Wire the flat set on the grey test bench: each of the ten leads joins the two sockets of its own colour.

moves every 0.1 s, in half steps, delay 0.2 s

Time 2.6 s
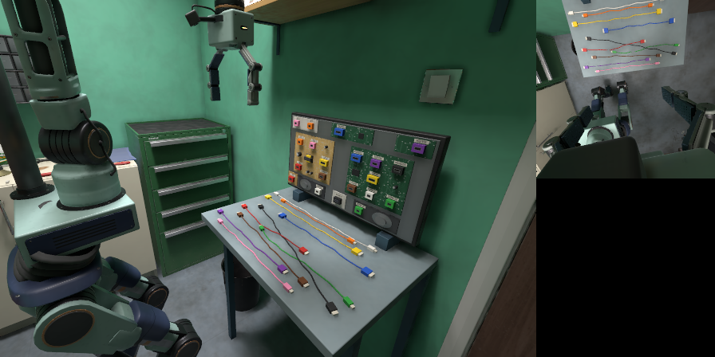C522 R479513406500600501570500428138e394447382

hold
B500499500
B499495500
B498489500
B498484500
B497479500
B496475500
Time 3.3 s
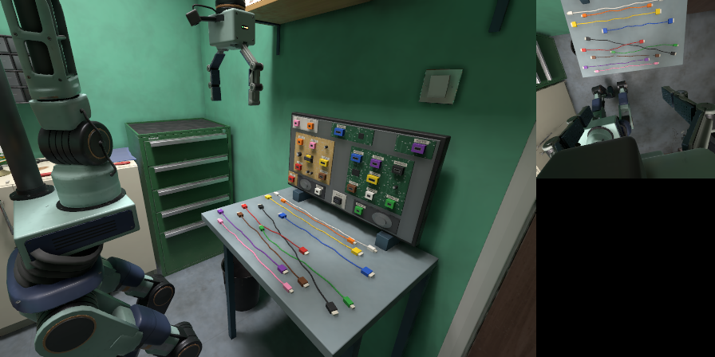C522 R481513403500600500570500428138e397447379

B496471499
B496468499
B495466500
B495465500
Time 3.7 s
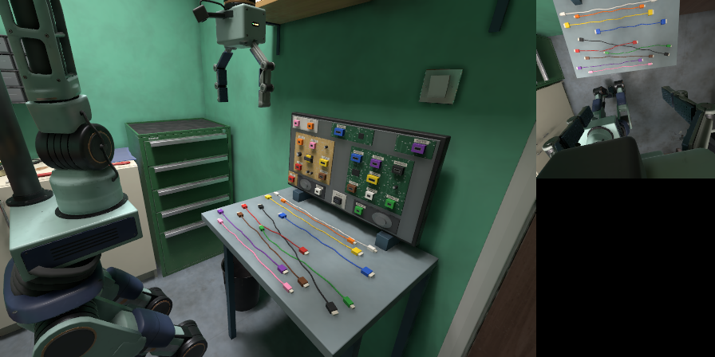C522 R489513392500600500570500428138e404447369

B495463500
B495463500
B495464500
B495467499
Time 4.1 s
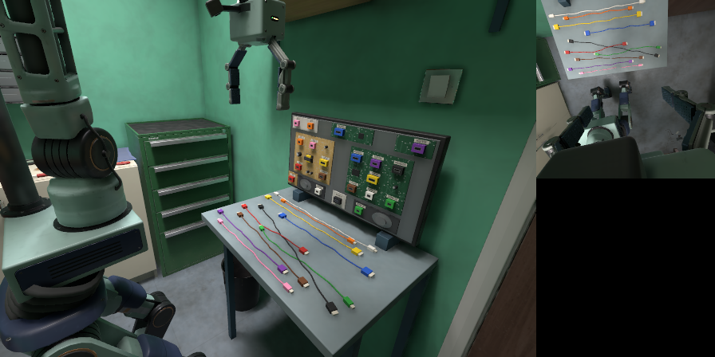C522 R497513381500600500570500428138e414447356

B495469499
B496472500
B496475500
B497479500
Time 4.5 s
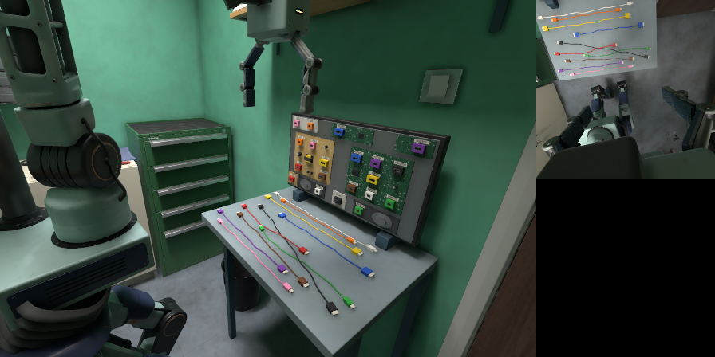C522 R507513368500600501569500428138e422447344

B498485500
B499490500
B499495500
hold
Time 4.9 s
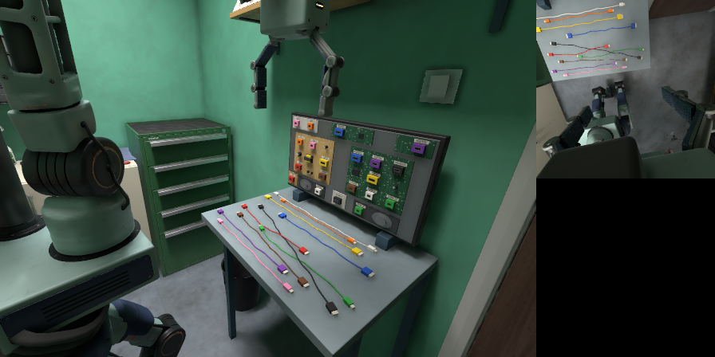C522 R511513362500600501569500428138e426447338

hold
hold
hold
hold
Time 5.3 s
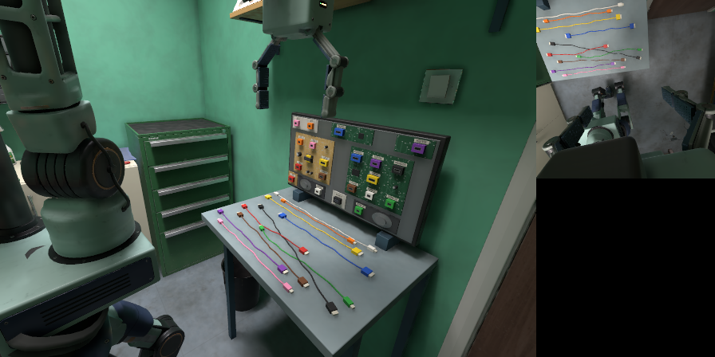C522 R511513362500600500570500428138e426447338

R500504500
R500512500e500512500
R500524500e500526500
R500534500e500538500
R500542500e500542500
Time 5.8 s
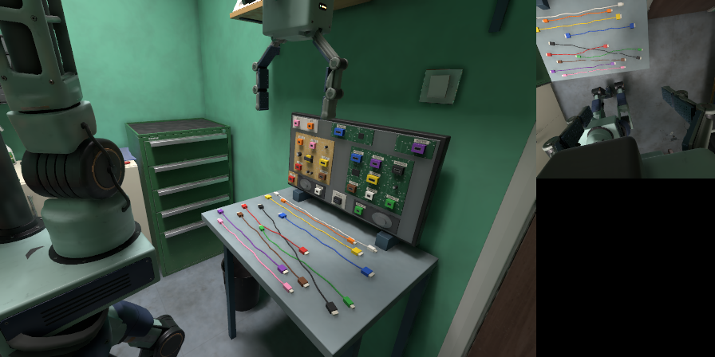C522 R511516361500600500569500428138e426450338

R500552500e500544500
R500552500e500542500
R500544500e500540500
R500540500e500540500
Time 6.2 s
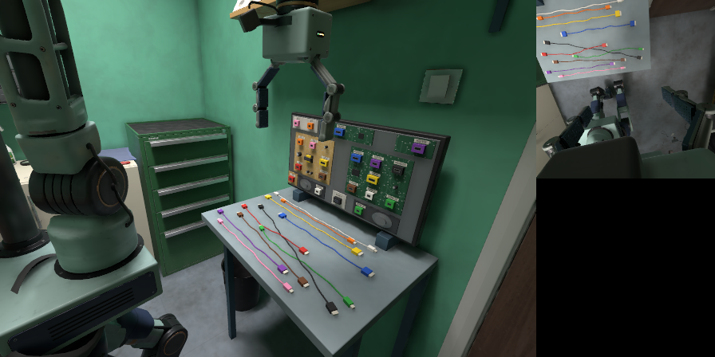C522 R511525361500600500570500428138e426459338

R500540500e501540498
R500538500e501540498
R500538500e500540500
R500540500e500540500
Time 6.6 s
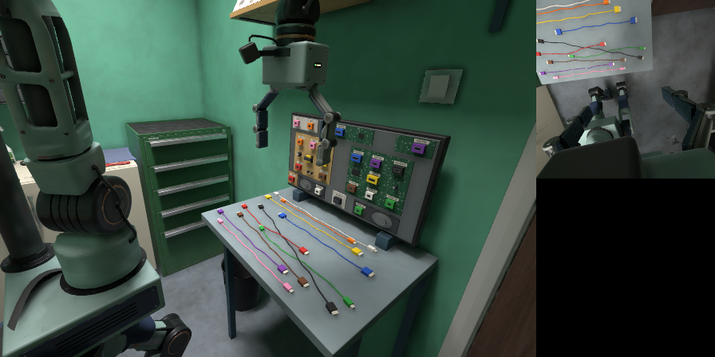C522 R511534361500600500569500428138e426468338

R500538500e500540500
R500540500e500540500
R500540500e500540500
R500540500e500540500
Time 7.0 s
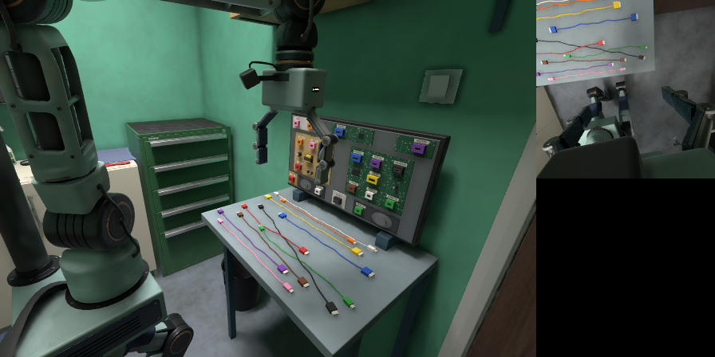C522 R511543361500600500569500428138e426477338

R500538500e500540500
R500536500e500540500
R500538500e500540500
R500532500e500540500
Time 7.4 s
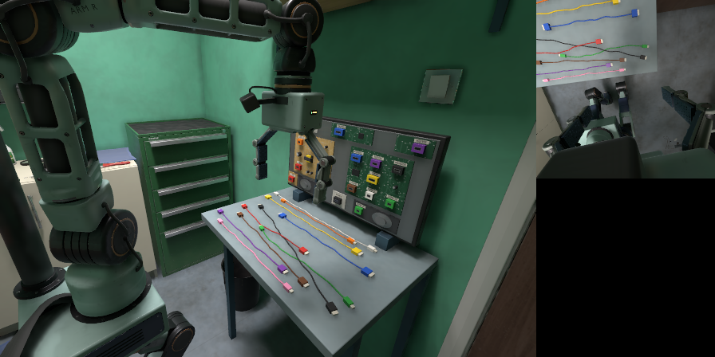C522 R511552361500600500569500428138e426486338

R500522500e501534503
R500510500e501518503
Re500504500
hold
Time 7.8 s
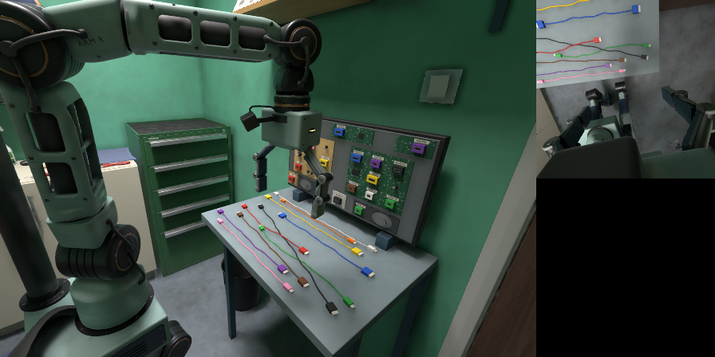C522 R511557361500600500570500428138e426493338

hold
hold
R511500528
R523498558
R530494584505502493500
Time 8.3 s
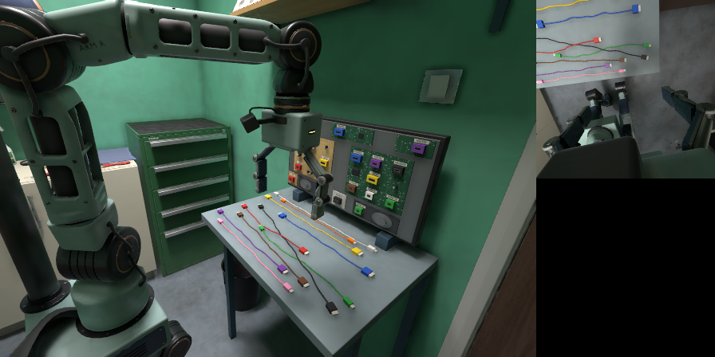C522 R512557363500600501569501428138e427492342

R535490594509504486500e502502569
R537488595515506482500e502502535
R538486604518506481500e499502515
R533482604519506477500e496500500
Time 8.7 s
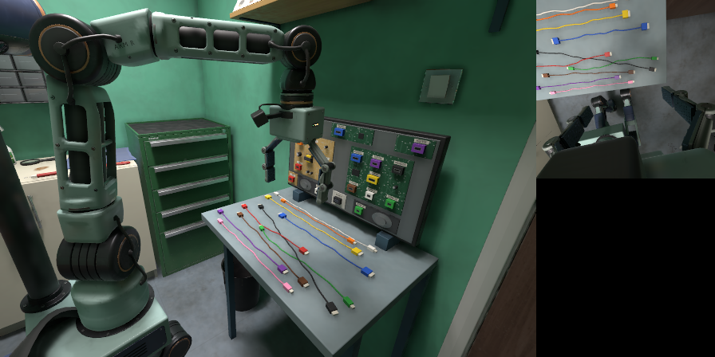C522 R518556380506600505568499427138e427492361

R532482602520508475500
R530480603519506477500
R530478603521506478500
R525478604519506477500
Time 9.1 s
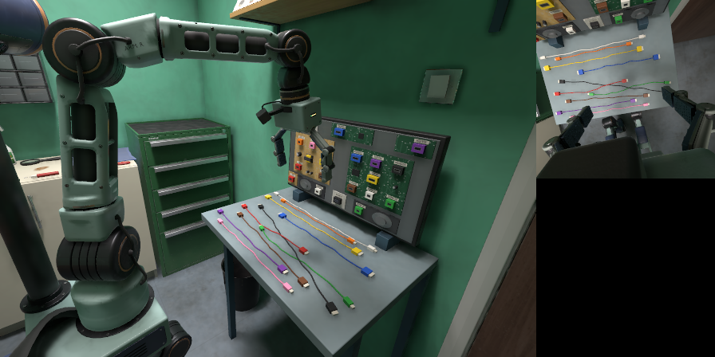C522 R526552405524595518563499423138e426492363

R524476601519506479500
R521476598514504486500
R518476588510502491500
R513480569
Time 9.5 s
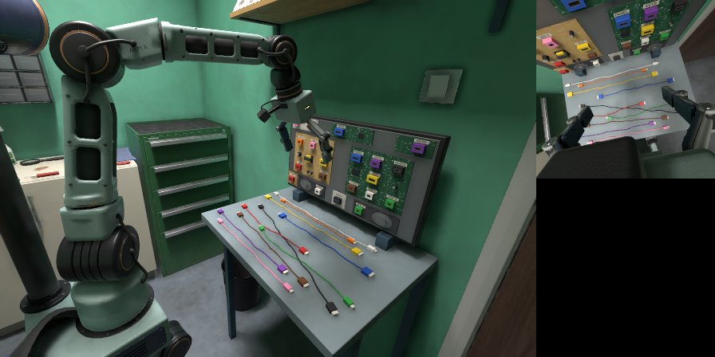C522 R531547425537589527560500420138e426493371

R508486548503500497500
R503494527
hold
hold
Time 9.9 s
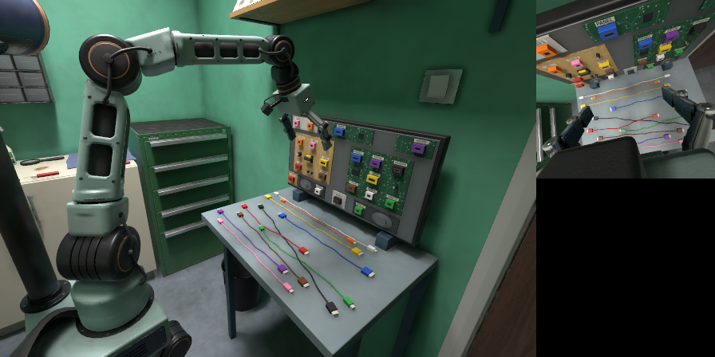C522 R533543438540587530559500420138e427496380

R501500498
hold
hold
hold
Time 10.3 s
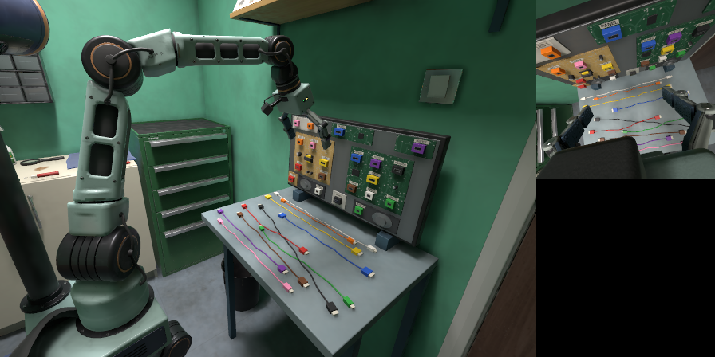C522 R533543438540587530560500420138e427496379

R500500500500500500460
R500500500500500500460
R500500500500500500460
R500500500500500500460
R500500500500500500460
R500500500500500500460
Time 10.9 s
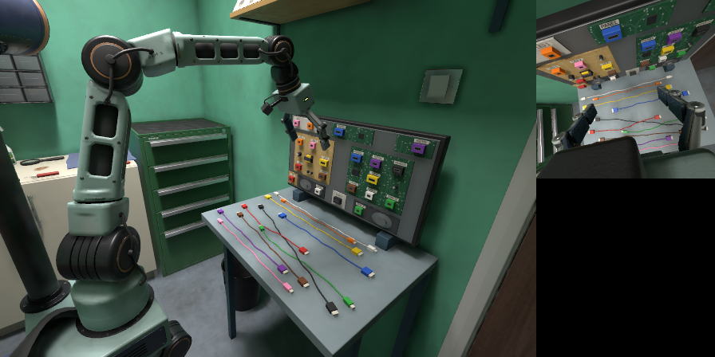C522 R533543438540587530560500420105e427496379

R500500500500500500462
hold
hold
hold
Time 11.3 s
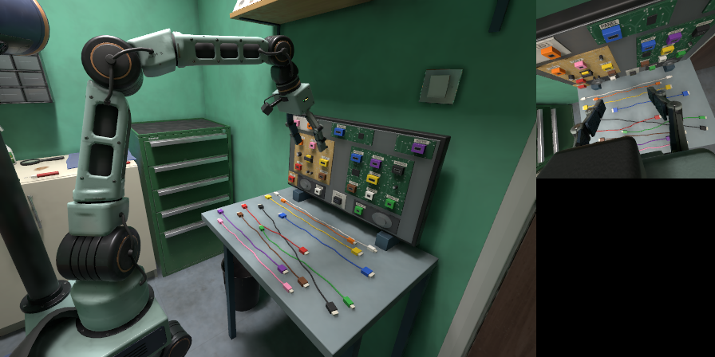C522 R533543438540587530560500420081e427496379

hold
hold
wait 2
R494518515500494500468
R489536530503486499500
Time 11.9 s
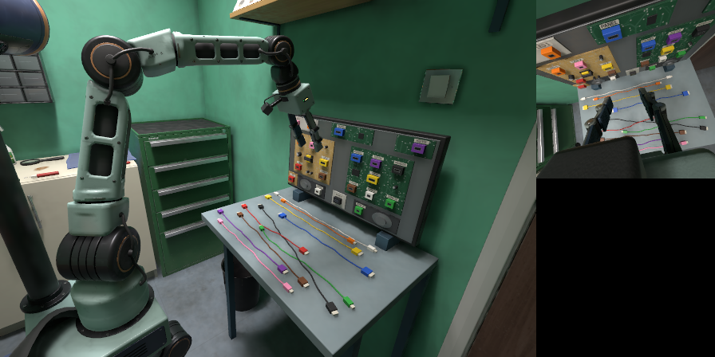C522 R533543438540587530560500420060e427496379

R487548540505478498500
R484550541507470498500
R484550541507466498500
R484550541510466497500
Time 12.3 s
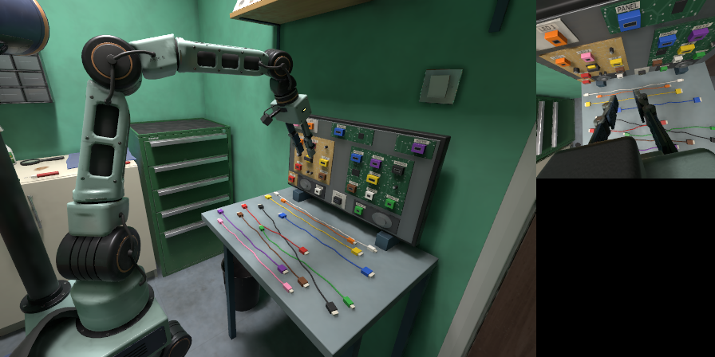C522 R530553446536585539572502430028e428496378

R486546537510466497500e515506512
R489544534507466498500e519508518
R489544534507466498500e525510518
R489542534509466499500
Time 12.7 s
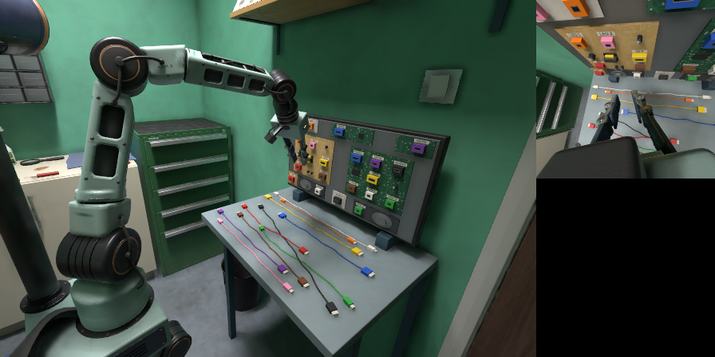C522 R527564456524582553589504454028e431497380

R487542536509464499500
R489542534508466497500
R489540534508466497500
R489542534507466498500
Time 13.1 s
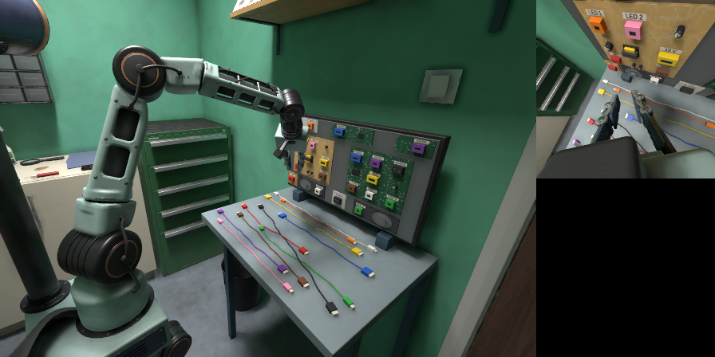C522 R524573463510578562598504479028e438500385

R491544535507464498500
R492544538507464498500
R492546538509466499500
R492546538510466497500
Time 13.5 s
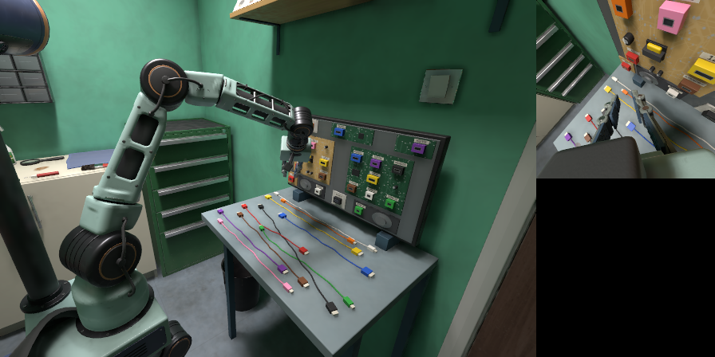C522 R523582471496575566600503502028e448506392

R492548538508466497500
R493552542507466498500
R493554542507468498500e547558539
R493552540507472498500
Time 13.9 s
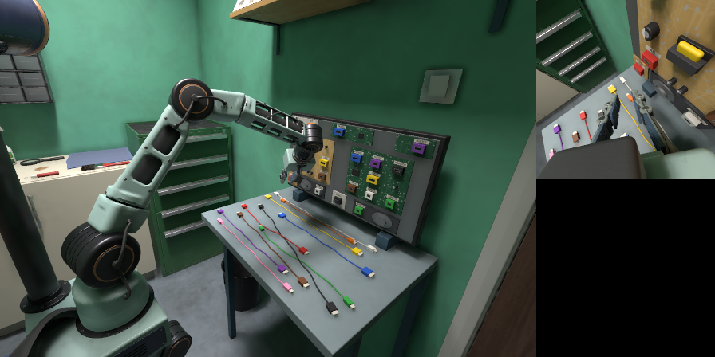C522 R521592479480572567596501528028e459516399

R494542534504482500500
R497532525503490499500
R500518513503496499500
R500506504
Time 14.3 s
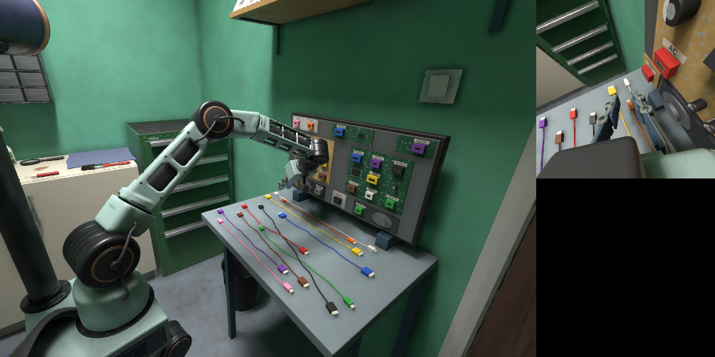C522 R520602487470570565590499543028e466526405

hold
hold
hold
hold
hold
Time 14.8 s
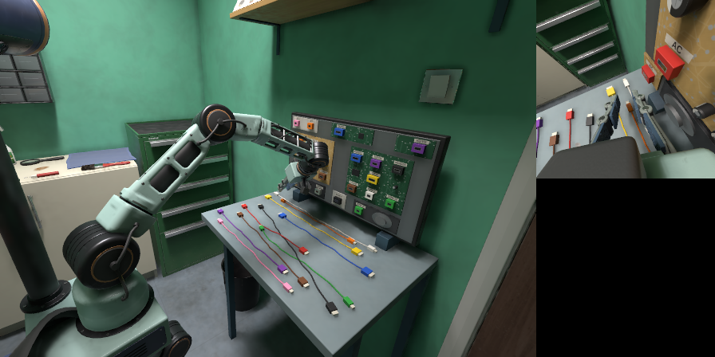C522 R520603487470569565590499543028e466527405

R503518497
R505538493
R504548495499502502500
R501544498
R501536498
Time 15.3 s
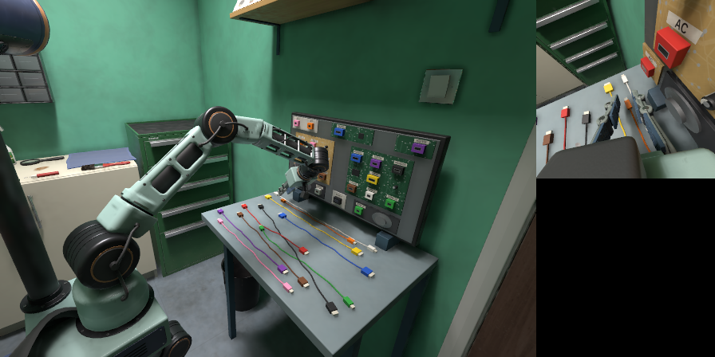C522 R521609486470569565591499542028e468529405

R501528498
R500514500
hold
hold
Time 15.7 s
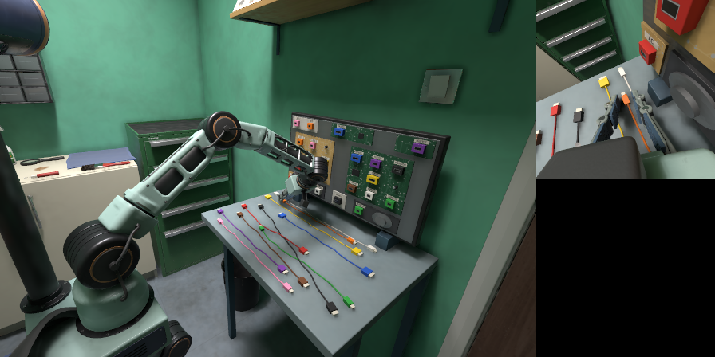C522 R521615486470569566591499542028e470531406

R500504500498500499472
hold
hold
hold
hold
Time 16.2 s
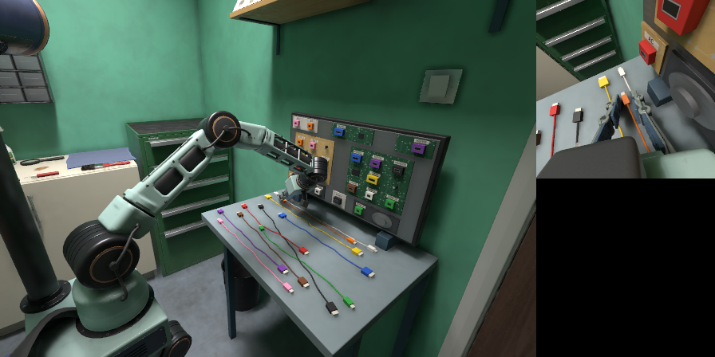C522 R521615486470569566591499542014e469531406

hold
hold
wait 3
R490480498499506502500
R482456497497516501500e458454493
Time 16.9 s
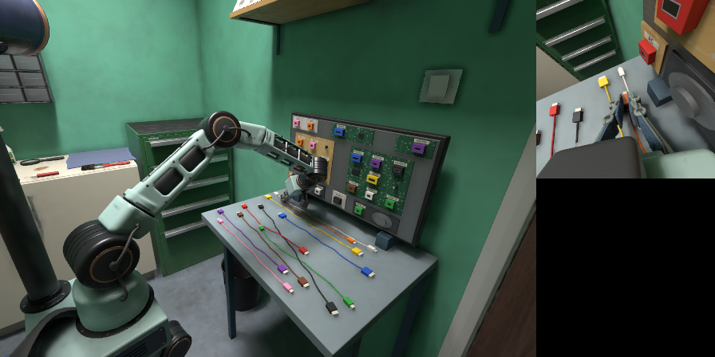C522 R521615486470569566591499542012e469531406

R478438500498526499500e437436487
R476438506498532499500
R479438505500536500500
R481440506500538500500
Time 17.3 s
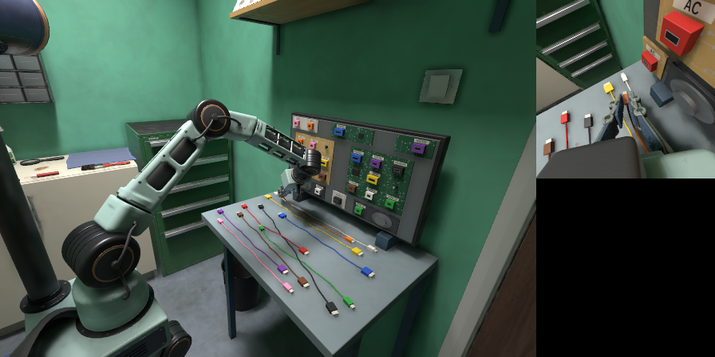C522 R517604487482570569597500525012e457518403

R485444507498536499500
R487448506498536499500
R489448502500536500500
R492446499500538500500
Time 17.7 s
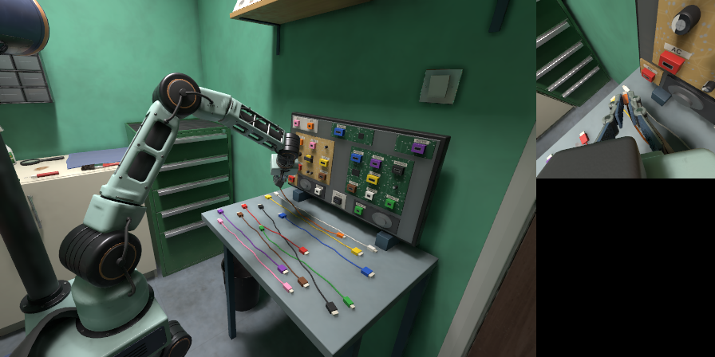C522 R513593488500570572600499501012e443507396

R496448499500538500500
R497450497498536499500
R500450494498536499500e448484485
R505450493500538500500e447490493
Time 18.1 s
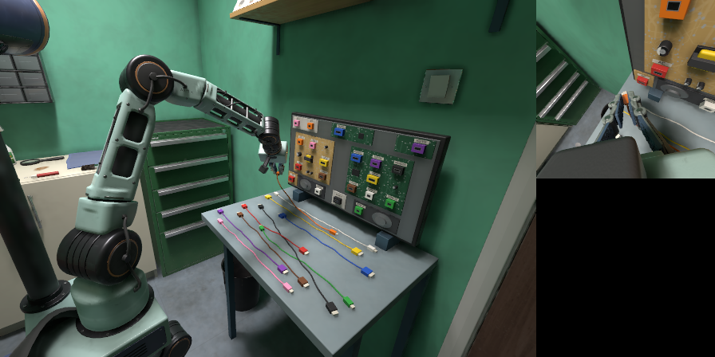C522 R512581487520570569596500472012e431500389

R505448491500538500500e448496497
R508448490500538500500e446502507
R512446492500538500500e444508519
R513444494501538498500e440516533
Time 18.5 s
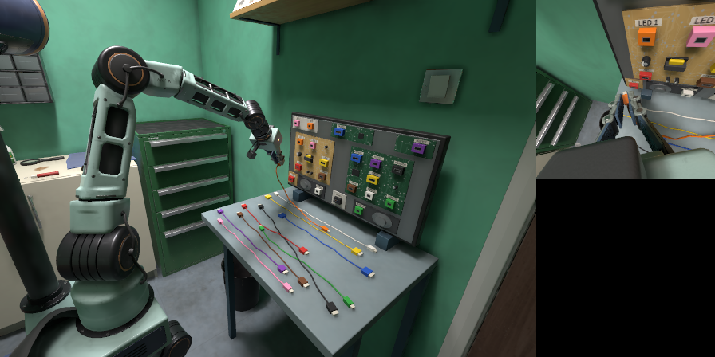C522 R513570485538570561585499447012e420499388

R515442495501536498500e446526542
R516444497501532498500
R518454503500524500500
R517466506500514500500
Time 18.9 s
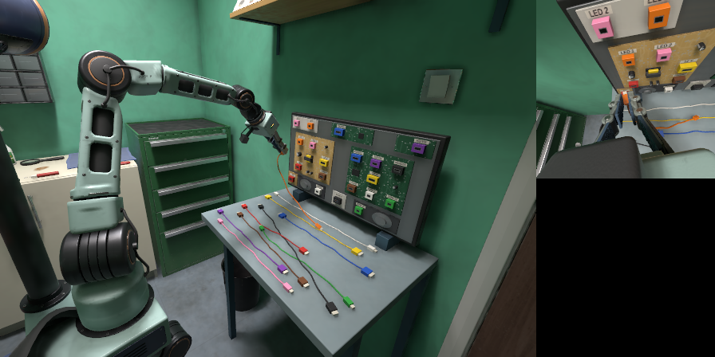C522 R516556484555569547566499424012e409504396

R511482504
R504494500503502499500
hold
hold
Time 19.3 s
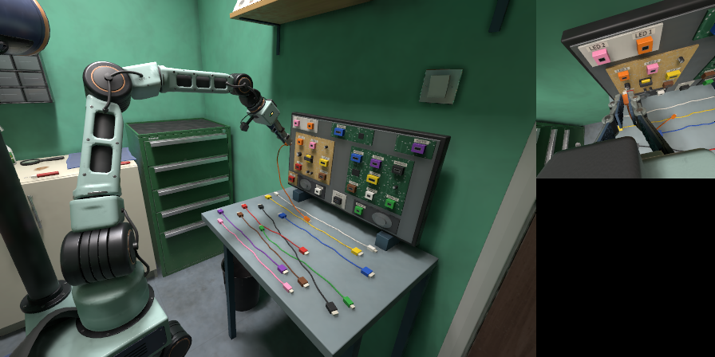C522 R518551484558569543561499420012e409506400

hold
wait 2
R509500505
R520498510500502500500
R525500512
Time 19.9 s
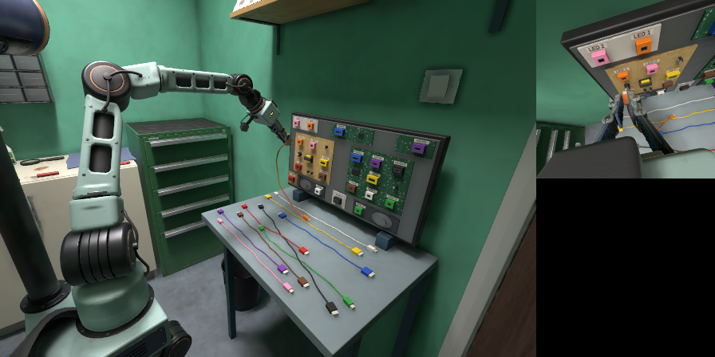C522 R518551484558569544560500420012e409506400

R523500513502500501500
R521500512
R518500513
R517498513
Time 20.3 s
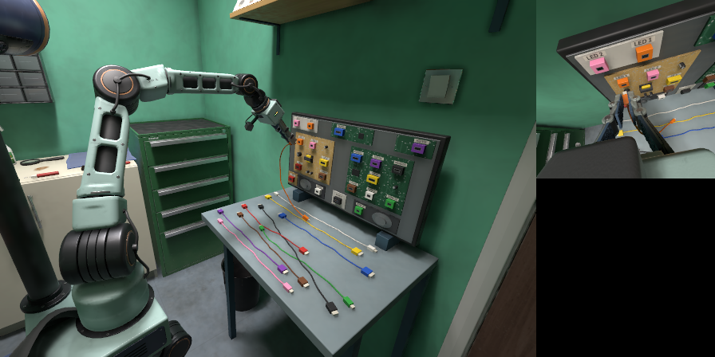C522 R524551487558569543560500420012e414508404

R514500509
R509500505
hold
hold
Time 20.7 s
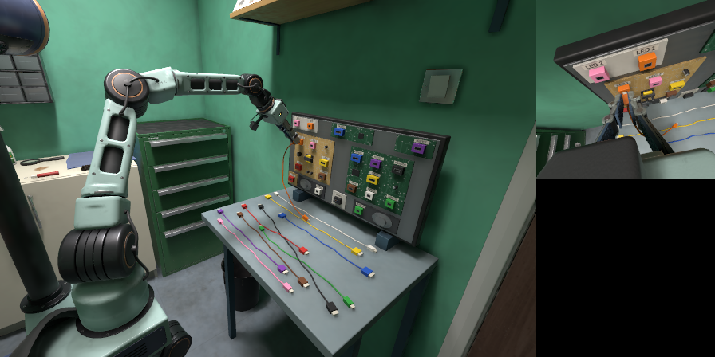C522 R526551489558569543560500420012e416510406

R510500508
R517500513
R520500516
R517500513
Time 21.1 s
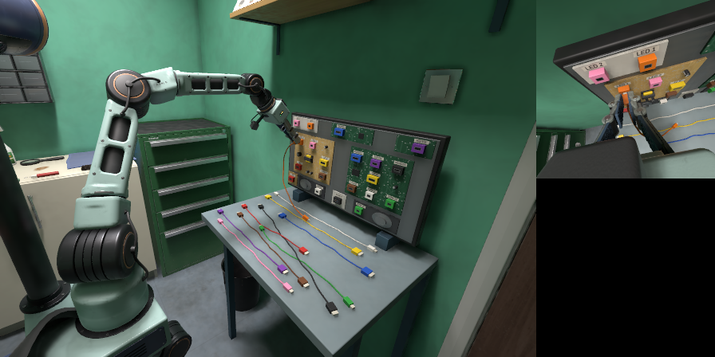C522 R528551490558569543560500420012e418510407

R518502513
R517502513
R510502508
R505502504
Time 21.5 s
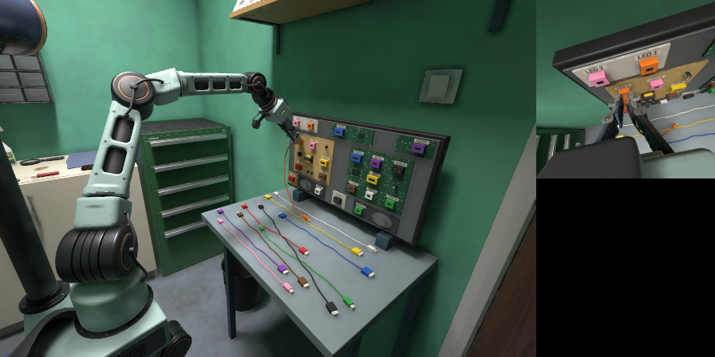C522 R528550490557570543560500420012e419511408

R500502500
R496502499
hold
hold
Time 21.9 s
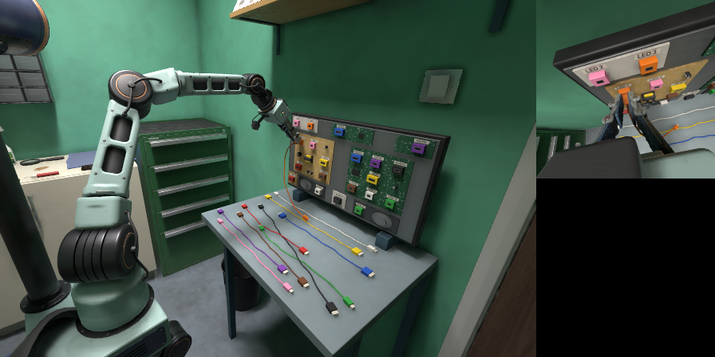C522 R528551490558568544560500420012e417510406

R500500500499500502512
hold
R499500502500500500500
hold
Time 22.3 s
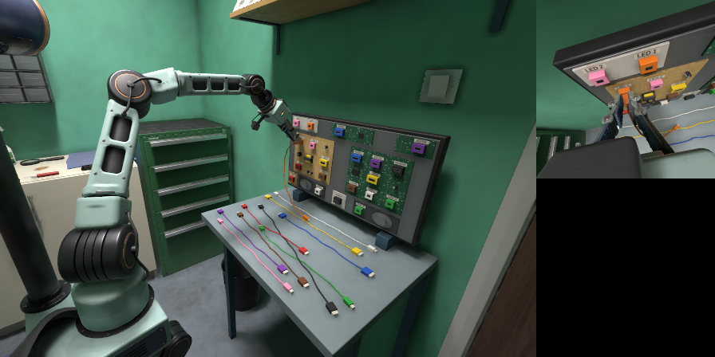C522 R528551490558569544560501420024e417510406

hold
hold
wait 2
R483484483
R467472462500502500500e464480470
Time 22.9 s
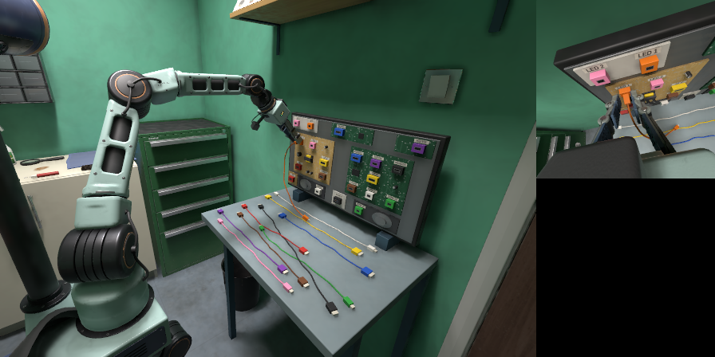C522 R527551490558569544560501420024e417510406

R474478439499512508500e466482472
R492502424498524516500e482490485
R509522426497530520500
R514538439499532521500
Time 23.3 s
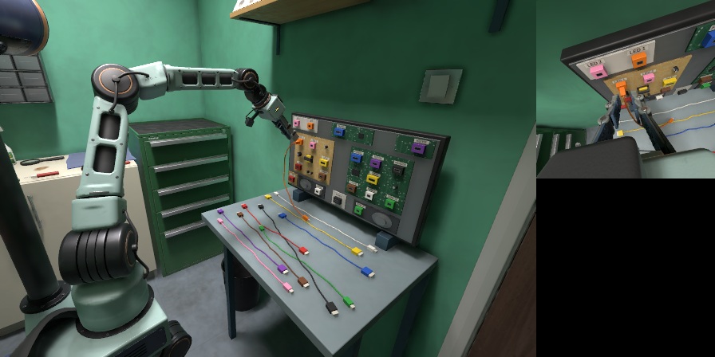C522 R523547480558571540555503416024e411506401

R519550454499532521500
R519554462498532523500
R517556472496532522500
R517558477497532520500
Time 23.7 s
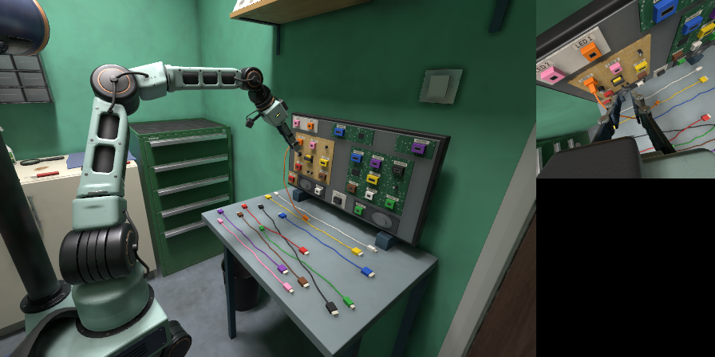C522 R526556468554580527533509406024e414509405

R519560479499532521500
R519558479499530521500
R516558480499530521500e544536536
R515560482499532521500e545538534
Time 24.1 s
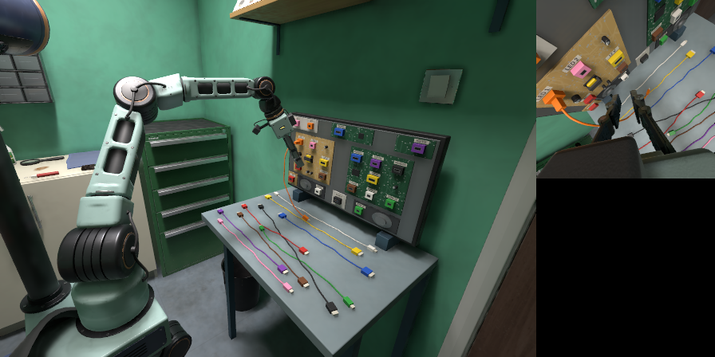C522 R530568463545588513508511401024e422516414

R516562480499532521500e549538529
R517562478499530519500
R517564478501530520500
R517568477500532522500
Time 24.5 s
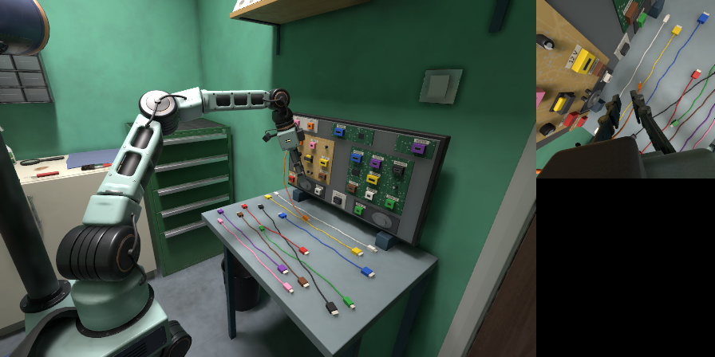C522 R533582458532595503482509402024e432524420

R517570477499530521500
R515570478500526517500
R511560481500518513500
R509544486500510506500e518524509
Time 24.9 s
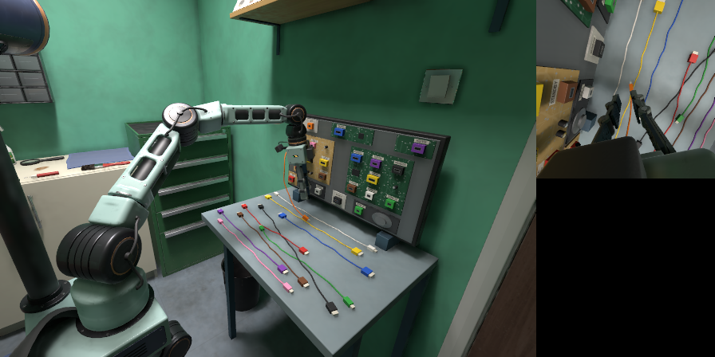C522 R537597454517598497459504409024e444532423

R505524493
R501508498500502500500
hold
hold
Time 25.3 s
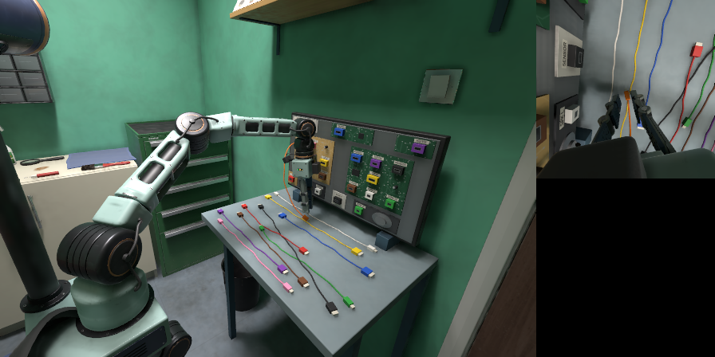C522 R538605451513599496453502412024e447536424

hold
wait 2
R498506499
R498512499
R496518500
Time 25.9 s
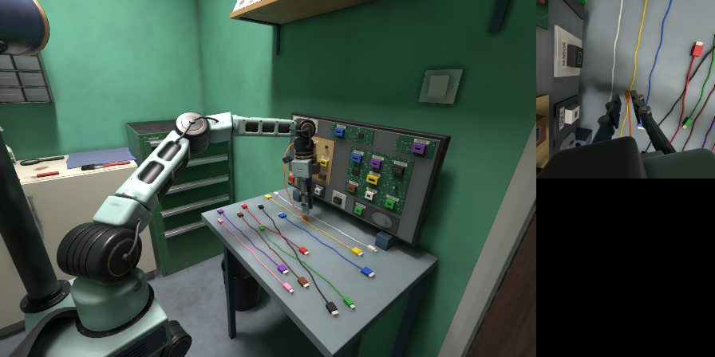C522 R538605451513599496452502412024e447536424

R495522502498498499500
R495524502
R495524502
R495520502
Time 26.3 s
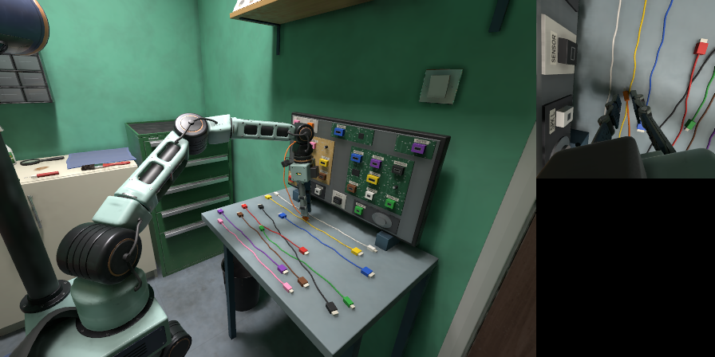C522 R537610452513599495453502412024e446537425

R497516503
hold
R500502500
R501500498500500500476
